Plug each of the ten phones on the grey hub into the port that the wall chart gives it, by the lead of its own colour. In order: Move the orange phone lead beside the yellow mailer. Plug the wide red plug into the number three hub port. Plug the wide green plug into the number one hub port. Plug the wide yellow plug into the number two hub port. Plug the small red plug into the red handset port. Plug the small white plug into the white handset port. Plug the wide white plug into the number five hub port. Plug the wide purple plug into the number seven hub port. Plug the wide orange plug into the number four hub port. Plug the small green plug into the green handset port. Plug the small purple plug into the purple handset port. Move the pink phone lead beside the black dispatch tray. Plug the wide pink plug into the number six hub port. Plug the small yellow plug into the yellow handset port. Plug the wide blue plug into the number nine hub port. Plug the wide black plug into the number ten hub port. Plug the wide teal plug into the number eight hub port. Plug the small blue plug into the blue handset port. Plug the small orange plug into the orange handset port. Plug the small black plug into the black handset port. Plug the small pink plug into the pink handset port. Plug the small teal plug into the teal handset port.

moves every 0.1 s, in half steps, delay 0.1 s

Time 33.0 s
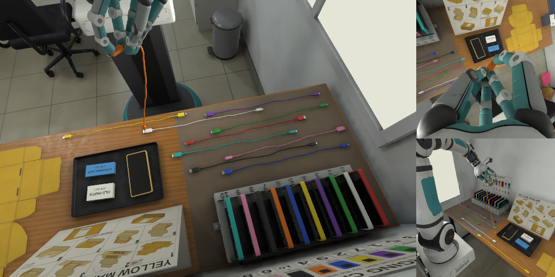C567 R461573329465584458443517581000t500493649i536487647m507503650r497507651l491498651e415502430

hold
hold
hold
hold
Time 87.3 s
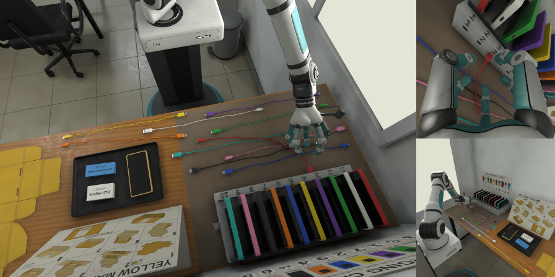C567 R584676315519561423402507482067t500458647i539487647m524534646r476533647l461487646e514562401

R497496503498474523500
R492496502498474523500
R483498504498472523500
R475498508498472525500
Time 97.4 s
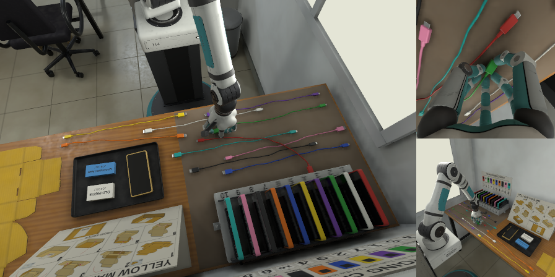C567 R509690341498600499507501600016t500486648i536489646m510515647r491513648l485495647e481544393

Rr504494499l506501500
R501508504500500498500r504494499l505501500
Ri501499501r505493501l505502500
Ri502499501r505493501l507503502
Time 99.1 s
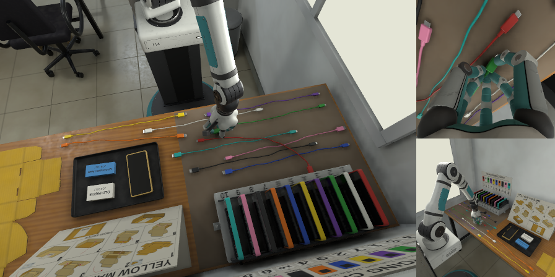C567 R509690341496600499506502600005t500488645i536488644m509511645r499505649l494497648e481544393

R499480502499500511500t500509495i485505496m491490492r510482488l520507487
R500472502497500513500t500510495i485505495m490490492r510481487l521508487
R501470504495500514500t500510494
R500472502496500516500i485506494m490490492r510481487l521508487
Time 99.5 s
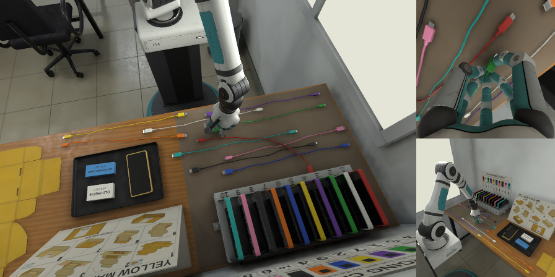C567 R510686341488599497506504600004t500489645i535488646m510510644r500504648l495498649e483543396

R500474502497500513500l522508487
R498482500498500509500
Rr510480487
Rt500506497i490504496m492494495r506485492l517506490
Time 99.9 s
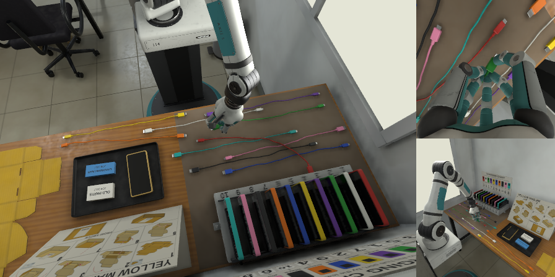C567 R509681341480598495506507600004t500489645i535488646m510510644r501505649l494497650e484542398

R499500502
hold
Rt500507496r507484491
hold
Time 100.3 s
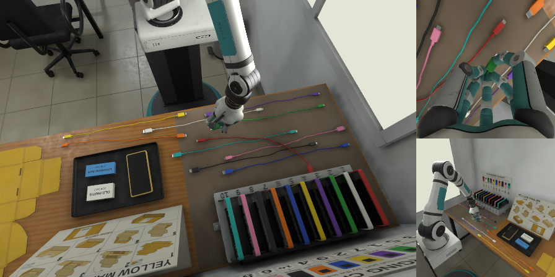C567 R510681341480598495506507600005t500488646i536488646m510510645r501505649l494497650e484542398

R499500502
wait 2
R498498500
hold
R506496499498496500500
R522492497496488501500
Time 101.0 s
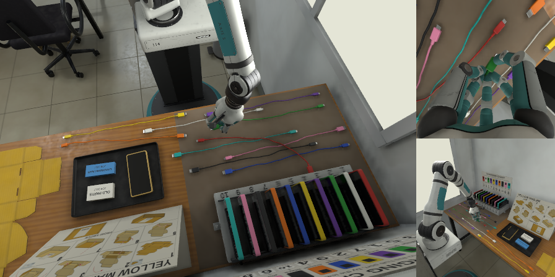C567 R510681341480598495505507600005t500488646i536488646m511510645r501505649l494497650e484542398

R542488494495480503500
R559484490493472506500
R569480487491466506500
R571480487491464506500
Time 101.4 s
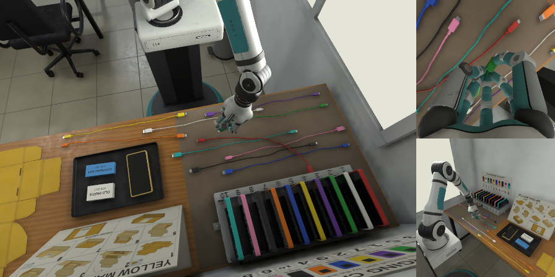C567 R520679339478597487488511599005t500488646i536488646m511510645r501505649l494497650e489544400

R571486487489466507500t500509495i487505495m491492493r508483489l519508488
R571494487489466507500t500507496i489504496m492494495r507484491l517507490
R573498488491466506500
R571498489491466506500t500508496i488505496m491493495l518507490
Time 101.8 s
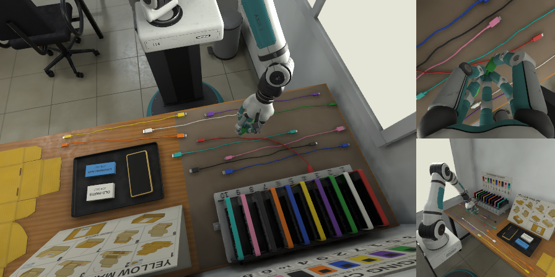C567 R537677335478594474462516591005t500488646i536487646m511510645r501505649l494497650e497547401

R571498487489464505500t500509495i486505495m490491493r509482489l521508488
R571498487489464505500t500510494i484506494m489490492r510480487l523509486
R571498487491466506500t500511493i483506493m488489491r510479486l524509485
R571498487491466506500
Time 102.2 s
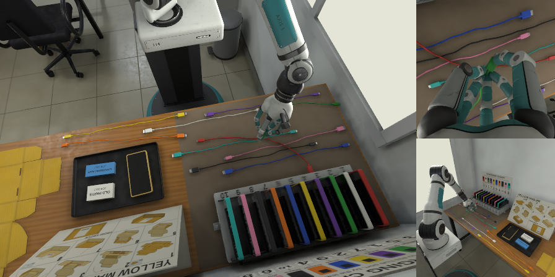C567 R551677332481591463441519578005t500488646i536487646m511509645r502505649l495497650e503551402

R571498487489464507500
R569498487489464505500t500510495i485507495m489492493r508482489l521508487
R569498487491466504500t500509495i487506495m490493493r507484490l519508488
R570498485491466506500t500508495i488506495m490494494r506485491l519507489
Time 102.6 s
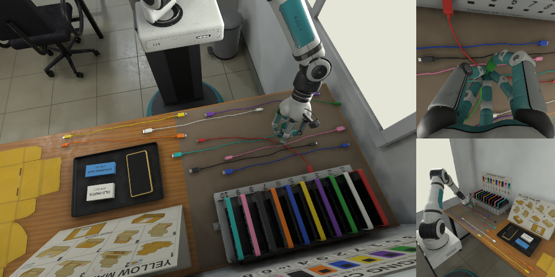C567 R567677329487587453422520559004t500489645i536486646m511508645r502504648l495497650e510557402

R571498487489464507500t500509495i486506495m490493494r507484490l520508488
R571498487489464505500t500510494i485507494m489492493r508483489l521508487
R569506487491466504500t500511494i483507494m488491492r509481488l523509486
R569520487491466506500t500512493i483507493m487490491r509481487l524509485
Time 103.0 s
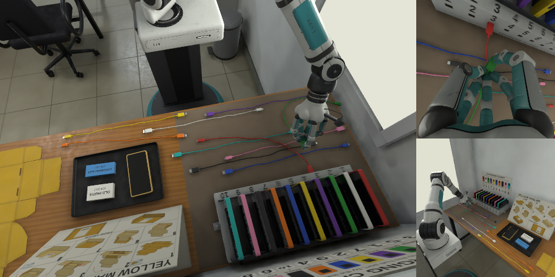C567 R584677325496583445408519535004t500488646i536487647m511508645r502503648l495497650e516563402

R569530487489464507500
R570530485489464505500
R559528481493470504500
R543526473495480503500
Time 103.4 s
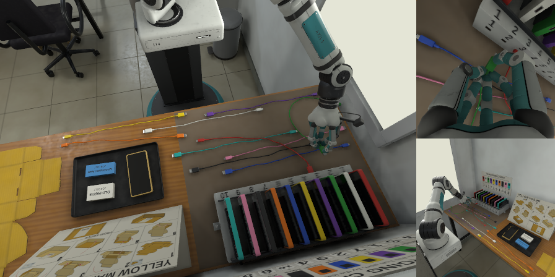C567 R600683321507579440401515508003t500489645i536487647m511508644r503503648l494498650e522574401

R525522469496488501500
R512516472
R503508481
hold
